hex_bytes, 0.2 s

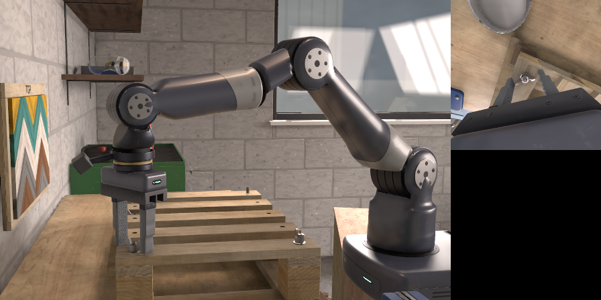R -149 256 815, -1 100 0, -77 -1 64, 53. Base. Camera 403, 0 13 99, 100 -1 0

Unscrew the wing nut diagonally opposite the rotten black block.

78B7ED7E880080080083B800800800
